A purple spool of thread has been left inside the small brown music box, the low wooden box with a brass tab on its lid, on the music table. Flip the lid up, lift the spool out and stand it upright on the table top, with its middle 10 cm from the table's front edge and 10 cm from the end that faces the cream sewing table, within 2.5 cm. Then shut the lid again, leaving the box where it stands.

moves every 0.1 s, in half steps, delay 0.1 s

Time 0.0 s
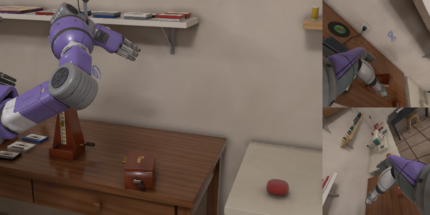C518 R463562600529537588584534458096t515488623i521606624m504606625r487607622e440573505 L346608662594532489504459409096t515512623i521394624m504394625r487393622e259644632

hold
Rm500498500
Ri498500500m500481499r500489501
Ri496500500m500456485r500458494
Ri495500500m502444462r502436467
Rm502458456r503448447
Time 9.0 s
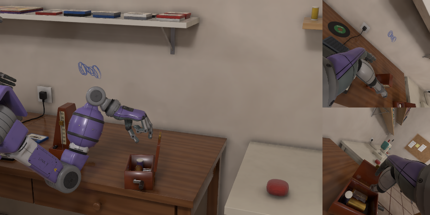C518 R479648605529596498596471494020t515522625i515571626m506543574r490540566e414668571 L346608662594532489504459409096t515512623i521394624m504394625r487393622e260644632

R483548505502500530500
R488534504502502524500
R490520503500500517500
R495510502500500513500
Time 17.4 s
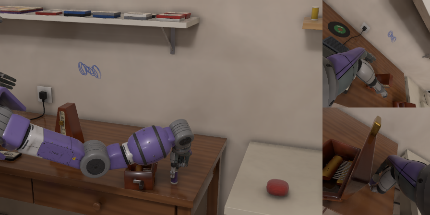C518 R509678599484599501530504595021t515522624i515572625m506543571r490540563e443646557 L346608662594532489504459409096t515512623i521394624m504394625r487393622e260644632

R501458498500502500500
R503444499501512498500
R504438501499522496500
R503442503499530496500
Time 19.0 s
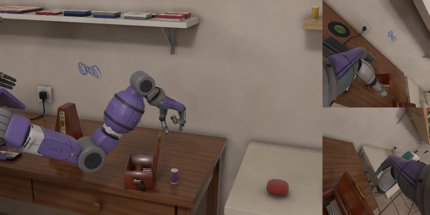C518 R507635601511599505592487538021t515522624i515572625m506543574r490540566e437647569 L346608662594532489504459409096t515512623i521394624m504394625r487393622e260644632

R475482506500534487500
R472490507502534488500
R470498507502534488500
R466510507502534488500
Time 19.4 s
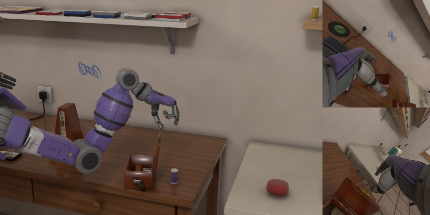C518 R502632602522598502597478512021t515522624i515572625m506543574r490540566e433650572 L346608662594532489504459409096t515512623i521394624m504394625r487393622e260644632

R465524505502530488500
R473552503501520492500
R478566503499508496500
R463550504498502489500
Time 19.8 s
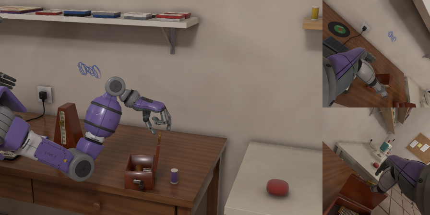C518 R495640603529596499595471494021t515522624i515572625m506543574r490540566e426658572 L346608662594532489504459409096t515512623i521394624m504394625r487393622e260644632

R439526504498500480500
R422520505497500471500
R418526503497500467500
R422536505497500467500
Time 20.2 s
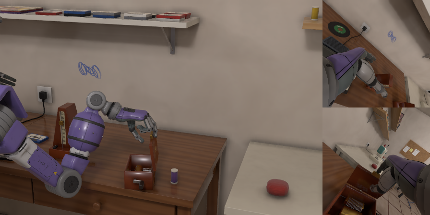C518 R482646604545589497589455494021t515522624i515573625m506543574r490540566e416670566 L346608662594532489504459409096t515512623i521394624m504394625r487393622e260644632

R433544504498500470500
R450544504498500474500
R463544504499500478500
R471542503498500480500
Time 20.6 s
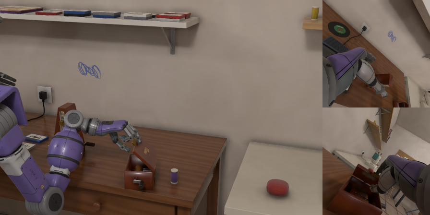C518 R470654604564577497577436495021t515522624i515573625m506543574r490540566e403681553 L346608662594532489504459409096t515512623i521394624m504394625r487393622e260644632

R478540501498500482500e482512454
R485540501499500485500e489508458
R489538500499500485500
R492536499498500487500
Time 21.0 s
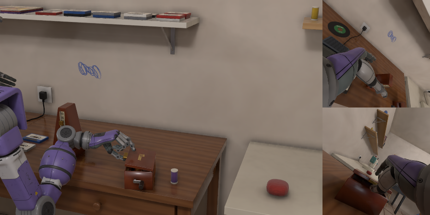C518 R466663605573568496568427495021t515521624i515573625m506543574r490540566e398684544 L346608662594532489504459409096t515512623i521394624m504394625r487393622e259644632

R491532501500500489500
R482522502501500492500
R470514502499500496500
R463504502499500497500e499502491
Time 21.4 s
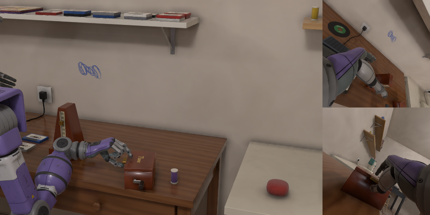C518 R464668605578562496562422496021t515521624i515573625m506543574r490540566e396685538 L346608662594532489504459409096t515512623i521394624m504394625r487393622e259644632

R463498502e513498494
R478500501e510498497
R494500500
hold
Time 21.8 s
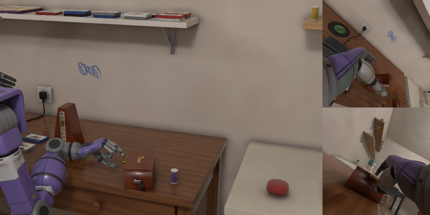C518 R457668605579561495561421496021t515521624i515573625m506543574r490540566e396685537 L346608662594532489504459409096t515512623i521394624m504394625r487393622e260644632

hold
R485482501t500496500i500503500
R468462501t500491500i500509500
R460444501500500506500t500485500i500514500
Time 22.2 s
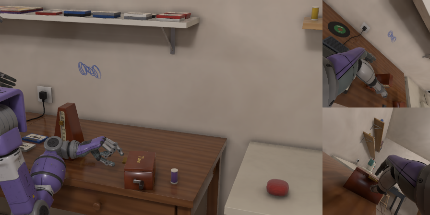C518 R454666605579561495561421496024t515520624i515574625m506543574r490540566e396685538 L346608662594532489504459409096t515512623i521394624m504394625r487393622e259644632

R460434501500500511500t500483500i500517500
R460428501500500513500t500482500i500518500e490494560
R462426499500500513500t500482499i500516499
R468438500500500511500t500485499i500513498
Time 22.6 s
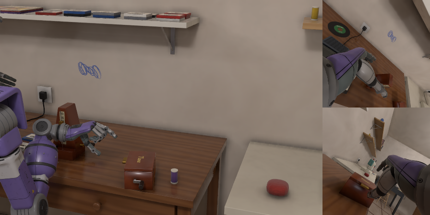C518 R445651605574567496567426496055t515499624i515596626m506543574r490540566e393685548 L346608662594532489504459409096t515512623i521394624m504394625r487393622e260644632

R477458500502502507500
R487478500
Rt500499500
hold
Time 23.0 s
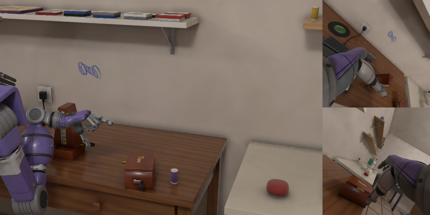C518 R441643605571571496571429495072t515488623i515606624m506543574r490540566e390683558 L346608662594532489504459409096t515512623i521394624m504394625r487393622e260644632

hold
hold
hold
hold
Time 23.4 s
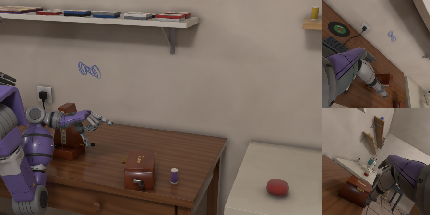C518 R441643605571571496570429495072t515488623i515606624m506543574r490540566e390683558 L346608662594532489504459409096t515512623i521394624m504394625r487393622e259644632

hold
hold
hold
hold
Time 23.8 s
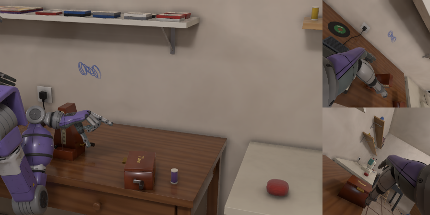C518 R441643605571571496570429495072t515488623i515606624m506543574r490540566e390683558 L346608662594532489504459409096t515512623i521394624m504394625r487393622e259644632

hold
hold
hold
hold
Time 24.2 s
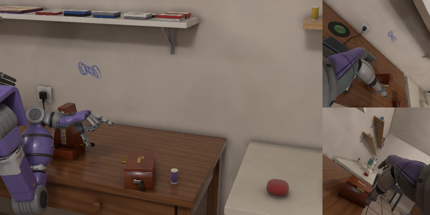C518 R441643605571571496570429495072t515488623i515606624m506543574r490540566e390683558 L346608662594532489504459409096t515512623i521394624m504394625r487393622e259644632

hold
hold
hold
hold
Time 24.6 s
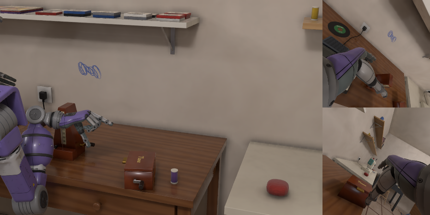C518 R441643605571571496570429495072t515488623i515606624m506543574r490540566e390683558 L346608662594532489504459409096t515512623i521394624m504394625r487393622e259644632

done
